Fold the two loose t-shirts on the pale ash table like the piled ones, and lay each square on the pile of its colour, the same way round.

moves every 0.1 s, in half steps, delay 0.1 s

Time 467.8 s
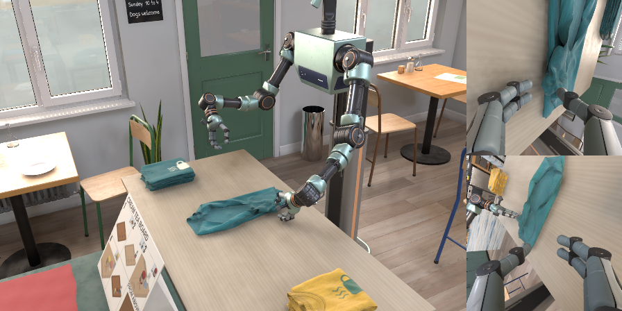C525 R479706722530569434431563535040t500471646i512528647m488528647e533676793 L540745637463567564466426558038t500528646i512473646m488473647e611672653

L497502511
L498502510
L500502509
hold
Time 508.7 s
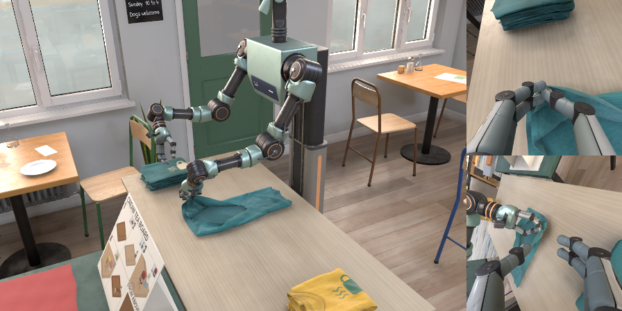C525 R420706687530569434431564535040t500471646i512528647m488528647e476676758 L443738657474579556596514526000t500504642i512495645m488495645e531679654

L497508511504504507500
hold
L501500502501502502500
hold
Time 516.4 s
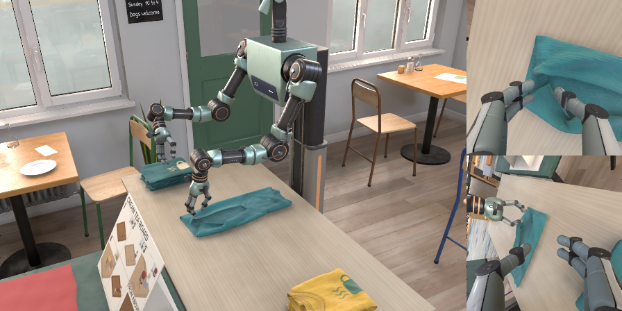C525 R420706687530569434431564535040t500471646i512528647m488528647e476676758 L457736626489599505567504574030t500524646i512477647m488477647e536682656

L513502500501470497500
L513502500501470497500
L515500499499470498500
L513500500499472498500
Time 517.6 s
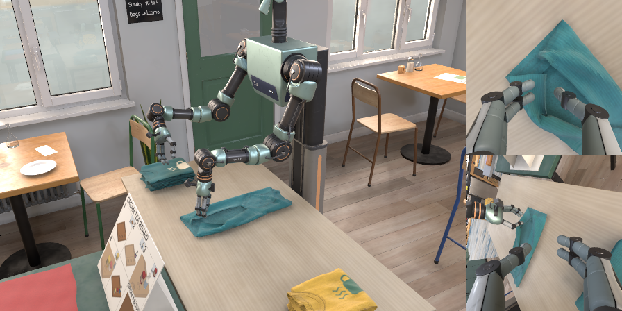C525 R420706687530569434431564535040t500471646i512528647m488528647e476676758 L462737625492600499525503597030t500524646i512477647m488477647e539683658

L502504499499500498500t500499500i500501500m500501500
L502510499t500495499i500504499m500504499
L501516497501498497500t500497500i500503500m500503500
L503518496500498496500t500494498i500504499m500504499
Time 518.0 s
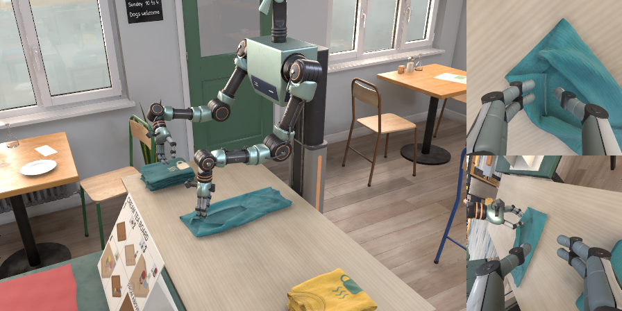C525 R420706687530569434431564535040t500471646i512528647m488528647e476676758 L462739625493600499525503597026t500522645i512479646m488479646e539683658

L503520496500498496500t500500501i500501500m500501500
L504520498500498496500t500501500
L504520498500498496500
L502518499500498496500
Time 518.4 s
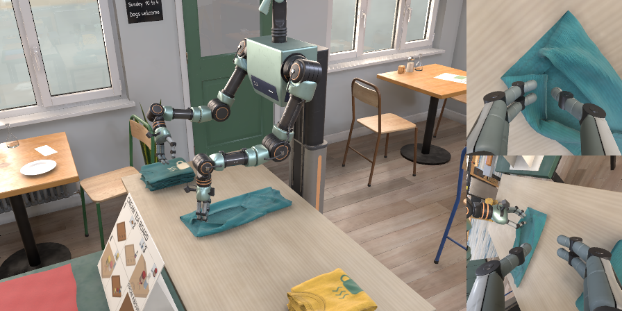C525 R420706687530569434431563535040t500471646i512528647m488528647e476676758 L462743624497600499524502597023t500520645i512481646m488481646e537682657

L502516499
L502514499499498498500
L504514498499498498500
L503516501
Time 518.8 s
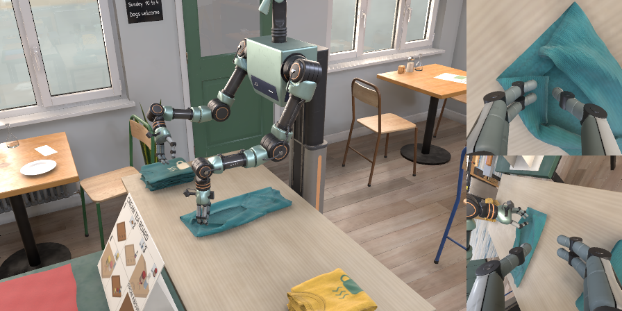C525 R420706687530569434431564535040t500471646i512528647m488528647e476676758 L463747624499600499522501597024t500521645i512480646m488481646e536682656

L503514501
L501508502
L500504500
L502504499
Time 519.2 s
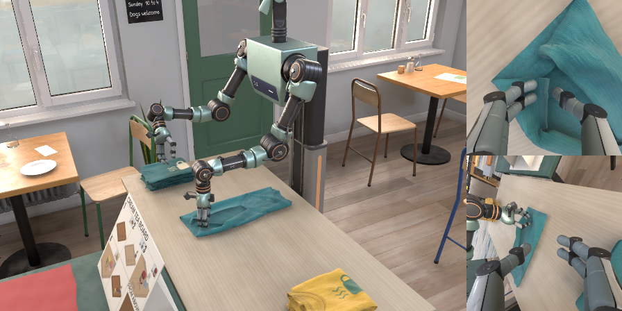C525 R420706687530569434431564535040t500471646i512528647m488528647e476676758 L463750624500600499522501598024t500521645i512480646m488481646e536681656

L502502499t500497499i500502499m500502499
L502500499t500491497i500506498m500506498
L501500497t500485494i500511496m500511496
Lt500480491i500515495m500516495
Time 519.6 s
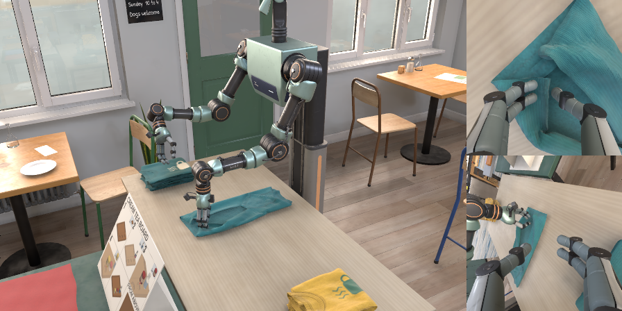C525 R420706687530569434431564535040t500471646i512528647m488528647e476676758 L463750624500600499522502598015t500516644i512484645m488484645e536681655

L501498497t500483492i500514495m500514495
L501496497t500489496i500510497m500511497
L501496497t500492498i500508498m500508498
L503498496t500493498
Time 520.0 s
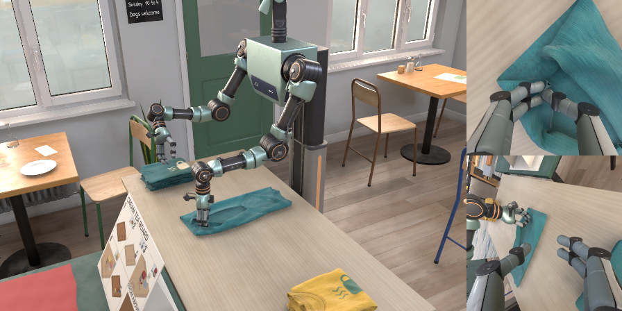C525 R420706687530569434431564535040t500471646i512528647m488528647e476676758 L462750623500600499522501597000t500505640i512492643m488493643e535681655

L502498495t500492497i500508498
Lt500493497m500508497
L501498497
L501498497t500491496i500509496m500509496
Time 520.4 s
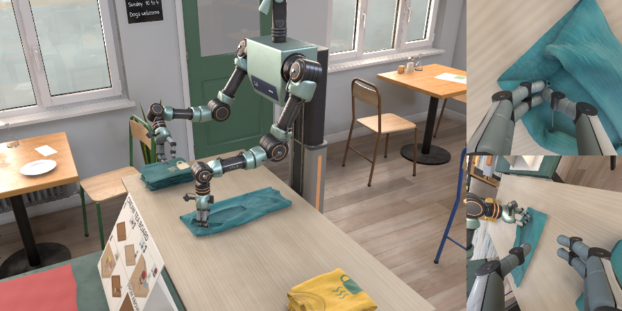C525 R420706687530569434431564535040t500471646i512528647m488528647e476676758 L462750622500600499522501597000t500505641i512493644m488493644e535681654

L501498497498500501500t500490495i500510496m500510496
L501498497t500488494i500511495m500511495
Lt500487493i500513494m500513494
L501498497t500486493
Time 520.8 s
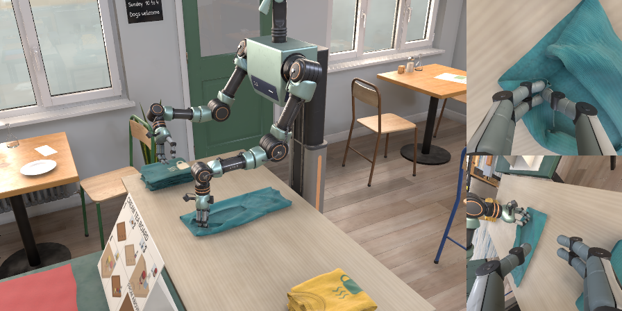C525 R420706687530569434431564535040t500471646i512528647m488528647e476676758 L462750621499600498522502597000t500505641i512493644m488493644e535681654

L502500495m500513494
L501500493i500513494
L502500495
L500500496t500486492i500514494
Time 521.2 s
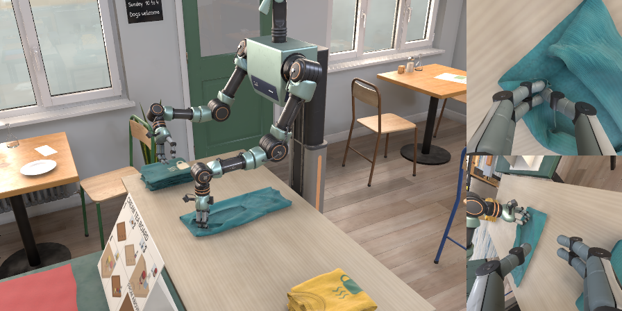C525 R420706687530569434431564535040t500471646i512528647m488528647e476676758 L462750620499600498522502597000t500504641i512493644m488493644e535681653

Lm500514494
hold
hold
Lt500485492
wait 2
L502492499500498500500i500514493m500514493
L503486496502496499500
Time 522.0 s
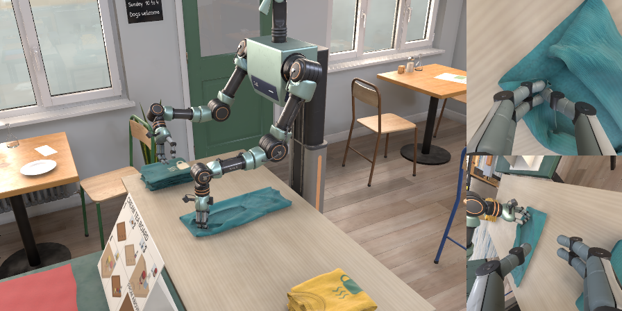C525 R420706687530569434431564535040t500471646i512528647m488528647e476676758 L462750620499600498522502598000t500504642i512493645m488494645e535681653

L503480494502494499500
L503476492502494499500
L504474491503492501500
L505474488503490501500
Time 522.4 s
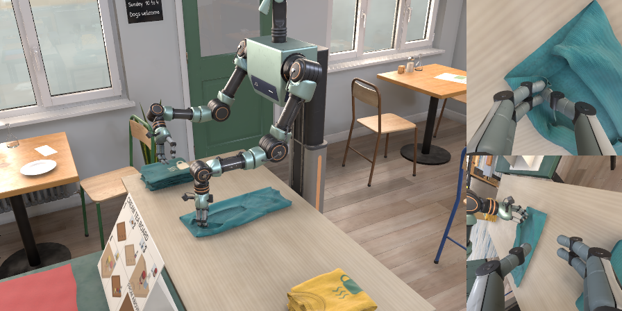C525 R420706687530569434431564535040t500471646i512528647m488528647e476676758 L462746618500600500517500598000t500504642i512493645m488494645e535680651

L506474486500488500500
L505474484500488500500
L504476482500488500500
L506478481500486500500
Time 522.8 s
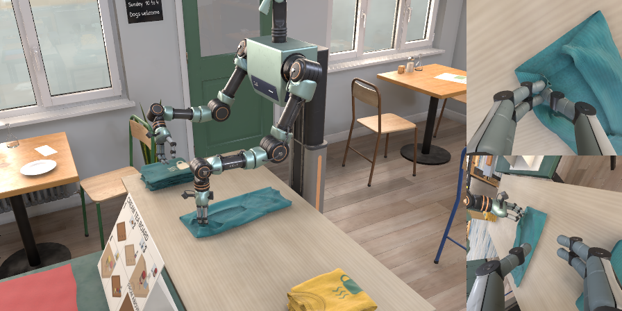C525 R420706687530569434431564535040t500471646i512528647m488528647e476676758 L463741615500600500509500600000t500504642i512493645m488494645e535680649

L506480481500488500500
L507482483500488500500
L506486486500490500500
L506488486500492500500
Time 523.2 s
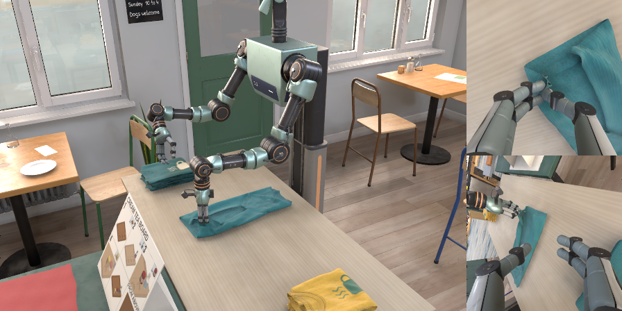C525 R420706687530569434431564535040t500471646i512528647m488528647e476676758 L463737611500600500500500600000t500504642i512493645m488494645e536680646

hold
hold
hold
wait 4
L503496494
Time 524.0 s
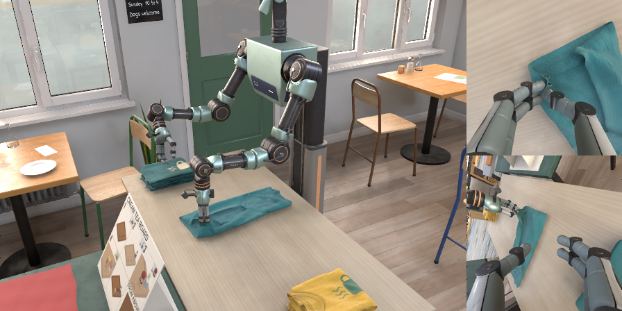C525 R420706687530569434431563535040t500471646i512528647m488528647e476676758 L464737610500600500498500600000t500504642i512493645m488494645e536680645

L506494486
L508494477
L509496475
L510498472
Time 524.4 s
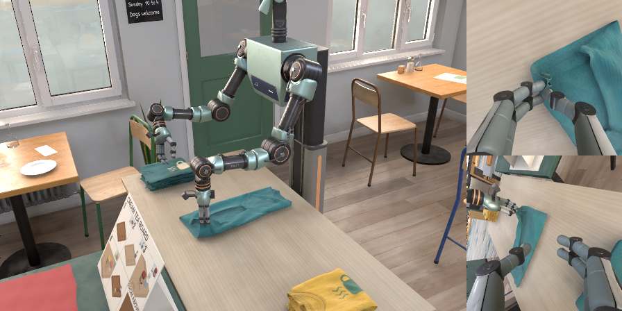C525 R420706687530569434431564535040t500471646i512528647m488528647e476676758 L465736606500600500498500600000t500504642i512493645m488494645e536679642

L510500472
L513504473
L512508476500502500500
L513510477500504500500
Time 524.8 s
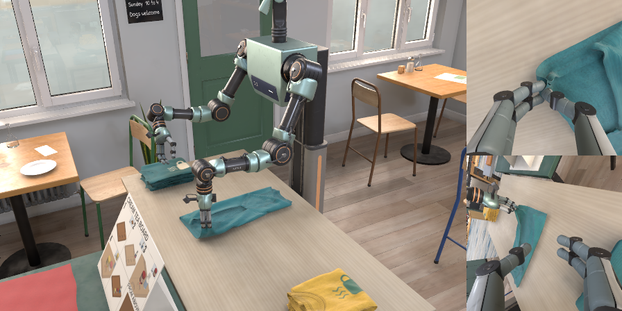C525 R420706687530569434431563535040t500471646i512528647m488528647e476676758 L467737600500600500499500600000t500504642i512493645m488494645e538678638

L511510478500504500500
L511510483
L509510486500502500500
L505504493
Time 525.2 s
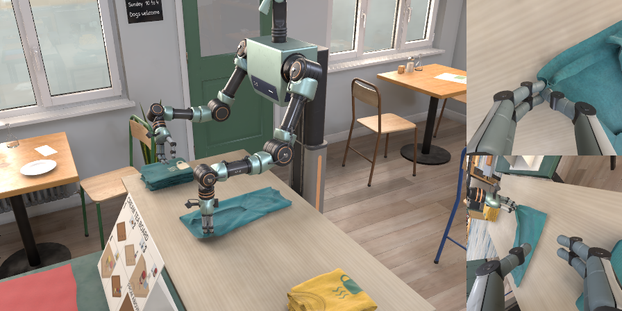C525 R420706687530569434431563535040t500471646i512528647m488528647e476676758 L469740596500600500501500600000t500504642i512493645m488494645e538677635

hold
hold
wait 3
L497494506498498501500
L493490513498494501500
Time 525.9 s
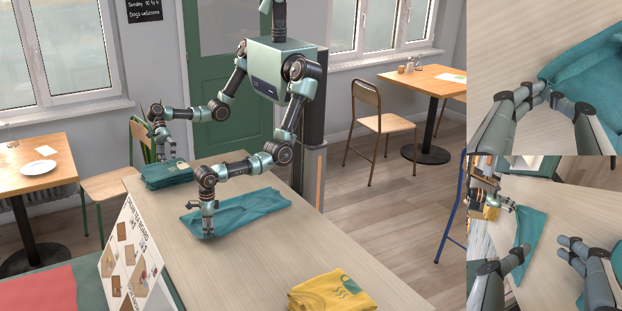C525 R420706687530569434431563535040t500471646i512528647m488528647e476676758 L469740596500600500501500600000t500504642i512493645m488494645e538677635

L489486517500492500500
L488484520500490500500
L483484523500488500500
L482486525500488500500
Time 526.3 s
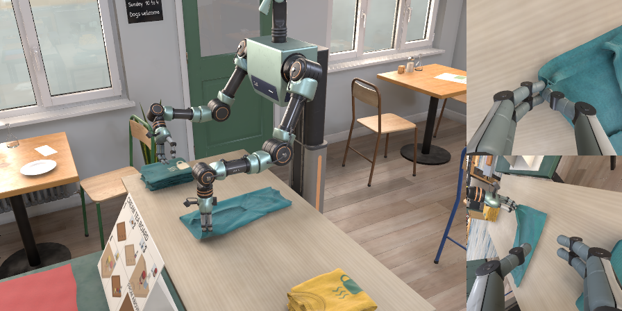C525 R420706687530569434431563535040t500471646i512528647m488528647e476676758 L466738599500600500495500600000t500504642i512493645m488494645e536678637

L480488526500488500500
L478494527500486500500
L477498530500486500500
L477502530500486500500
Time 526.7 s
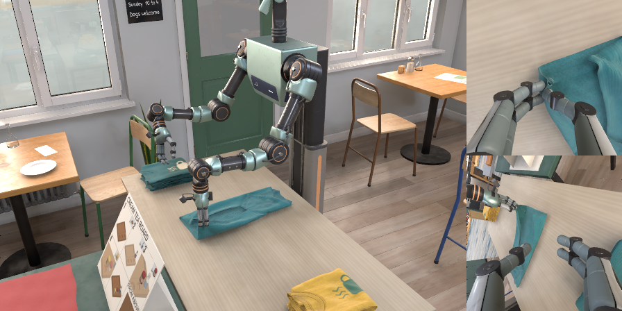C525 R420706687530569434431563535040t500471646i512528647m488528647e476676758 L462736604500600500487500599000t500504642i512493645m488494645e533677640

L477508530500486500500
L478512527500486500500
L482516525500488500500
L484518522500488500500
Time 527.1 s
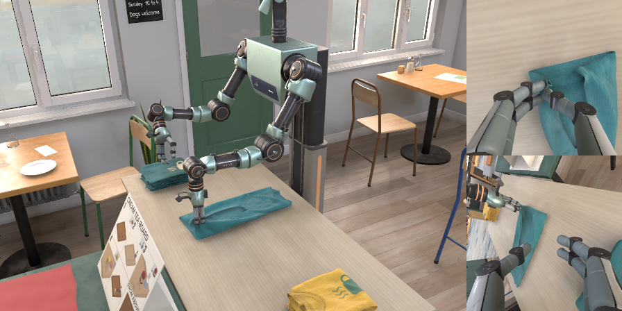C525 R420706687530569434431563535040t500471646i512528647m488528647e476676758 L457738610500600500476500597000t500504642i512493645m488494645e528676645

L488518520501488502500
L490516515499490503500
L491516514498492501500
L493514513500494500500
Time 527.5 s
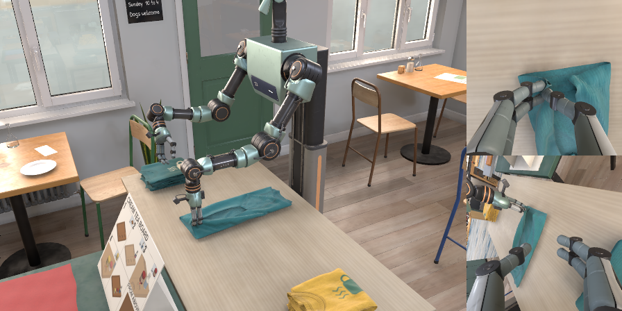C525 R420706687530569434431563535040t500471646i512528647m488528647e476676758 L454743614500600500468500595000t500504642i512493645m488494645e526675647

L497508508500496500500
hold
hold
hold
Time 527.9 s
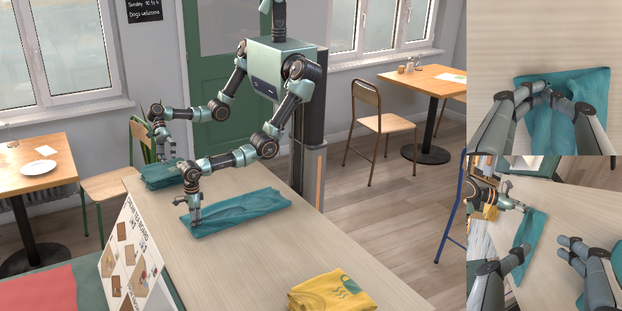C525 R420706687530569434431564535040t500471646i512528647m488528647e476676758 L453744615500600500466500594000t500504642i512493645m488494645e525675647

hold
L501500502
L500504504
L498508505
L498510505
L499512507
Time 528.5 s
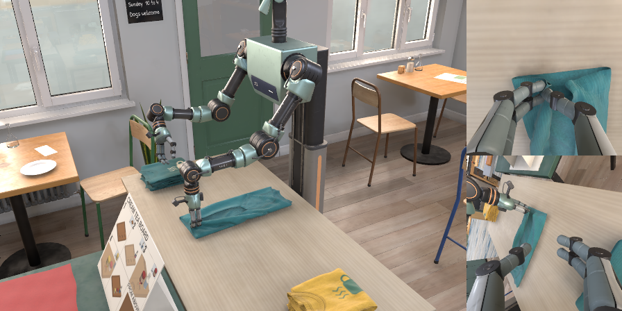C525 R420706687530569434431564535040t500471646i512528647m488528647e476676758 L452746616500600500466500594000t500504642i512493645m488494645e525674647

L499512507
L500510504
L499506503501500502500
L500502504506500503500t500491495i500509496m500509496
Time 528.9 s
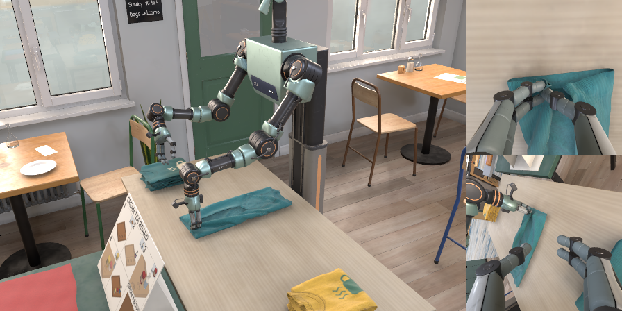C525 R420706687530569434431563535040t500471646i512528647m488528647e476676758 L452748617500600500466500594000t500504642i512493645m488494645e524674648

L501500506512500505500t500502501i500499500m500499500
L503496505514500506500t500513504i500491502m500490502
L502496504515500508500t500512504m500491502
L500496504518500509500t500517503i500487501m500486501
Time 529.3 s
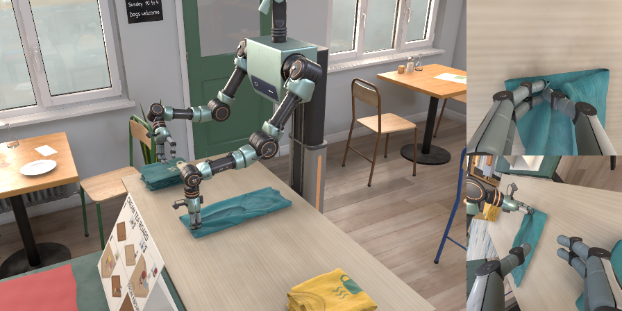C525 R420706687530569434431564535040t500471646i512528647m488528647e476676758 L451749618496600508466491594004t500511644i512489646m488489646e525674645

L501494506518500509500t500506501i500495501m500495501
L499492507515500508500t500506500i500494500m500494500
L498494513513500507500
L495496512510500506500t500502500
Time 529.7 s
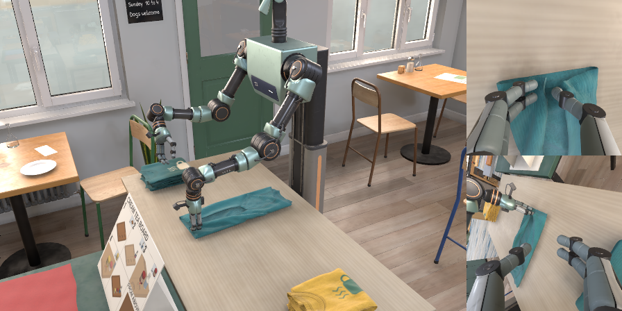C525 R420706687530569434431564535040t500471646i512528647m488528647e476676758 L451748620491598519467479592023t500521646i512481647m488481647e527674642

L497496511510500506500i500499500
L497494511512500505500
L497494511512500505500
L495494512512500505500
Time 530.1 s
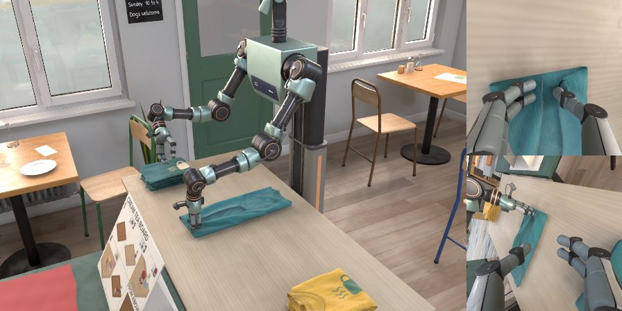C525 R420706687530569434431564535040t500471646i512528647m488528647e476676758 L450747622488596526468472590026t500522646i512479646m488479647e527674641

Rt500499500i500501500m500501500 L497494511510500506500t500501500i500499500m500499500
R502500499500496504500 L497490508
R503502496497492508500t500498500i500502500m500502500 L501484506t500502500i500498500m500498500
R503504494498488513500 L502478504
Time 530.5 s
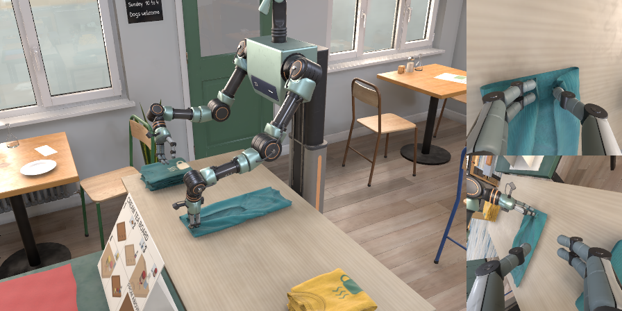C525 R420706687530569434429562534041t500470646i512529647m488529647e476676757 L448746624485593532469465588028t500523646i512478647m488478647e527674641

R503506494498488513500t500497500i500503500m500503500 L502476504t500503500i500497500m500497500
R504506491499486514500 L500472504
R504506491498486517500t500497500i500503500m500503500 L500472504t500503500i500496500m500496500
R504506491496484518500 L499470507498510505500
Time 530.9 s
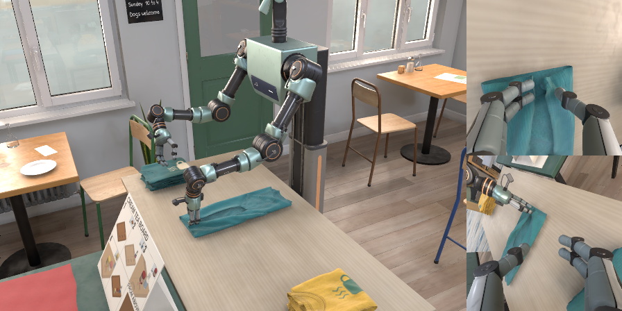C525 R421708685529571436421556526047t500467646i512531647m488531647e476676755 L448741625484593532469465588033t500526646i512476647m488475647e528675641

R503510494496482518500t500498500i500503500m500503500 L498468510498522513500t500503500i500496500m500497500
R504510491497482520500i500502500 L498468513496530518500t500503500m500497500
R503508489497482520500t500497500i500503500m500503500 L496468514494530519500t500504500i500497500m500497500
R504506491498484517500 L494474514497526515500t500504500i500497500m500496500
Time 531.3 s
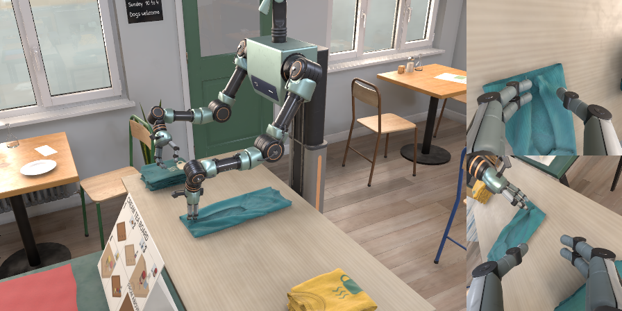C525 R421710683527573438412545514051t500466646i512534647m488534647e477676753 L447735626481593532486465593040t500529646i512472647m488472647e531677643

R502504495498488513500 L495480512498520513500i500497500
R503506496498490510500 L496482509497518511500
R503506496498490510500t500499500i500501500m500501500 L497484511497518511500t500503500i500497500m500497500
R504504495498490510500 L497484511498518510500
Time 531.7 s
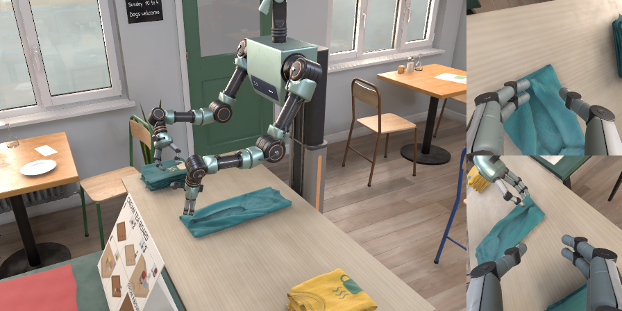C525 R421712682526575439407537505055t500463646i512535647m488535647e478676751 L446731629478592533504467594047t500532646i512469647m488469647e531677644

R504502495499490512500i500501500 L498486513498516510500i500498500
R504504495499490512500 L495486512497516511500
R502504495498492510500t500498500i500502500m500502500 L495486512497518511500t500503500i500497500m500497500
R502504495498490510500 L496486514497518511500
